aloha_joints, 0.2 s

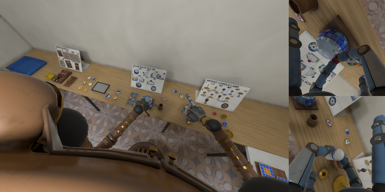R joints -77 -49 52 125 28 -42 101, 570 -228 253, 65 37 -66, 50 -87 0, 26, tips 0 -22 178, 127 0 173, 0 23 179, -116 0 177. L joints -39 -19 18 113 -13 -60 34, 567 176 124, 63 5 -78, -77 -11 -63, 15, tips 0 17 164, 131 0 170, 0 -18 163, -122 0 174. Torso joints 609. Base. Head 18 57. Camera 99 20 1040, 51 17 -84, 31 -95 0
[-0.679, -0.334, 0.309, 1.971, -0.235, -1.047, 0.601, 0.08, 0.000, 0.017, 0.164, 0.131, 0.000, 0.170, 0.000, -0.018, 0.163, -0.122, 0.000, 0.174, -1.351, -0.856, 0.912, 2.187, 0.495, -0.738, 1.765, 0.13, 0.000, -0.022, 0.178, 0.127, 0.000, 0.173, 0.000, 0.023, 0.179, -0.116, 0.000, 0.177, 0.609, 0.000, 0.000, 0.000, 0.313, 0.999]

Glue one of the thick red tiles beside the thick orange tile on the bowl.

[-0.704, -0.332, 0.331, 1.922, -0.219, -0.953, 0.515, 0.00, 0.000, 0.013, 0.161, 0.133, 0.000, 0.168, 0.000, -0.013, 0.159, -0.122, 0.000, 0.174, -1.351, -0.856, 0.912, 2.187, 0.495, -0.738, 1.765, 0.06, 0.000, -0.012, 0.173, 0.130, 0.000, 0.170, 0.000, 0.009, 0.171, -0.115, 0.000, 0.177, 0.609, 0.000, 0.000, 0.000, 0.311, 1.000]
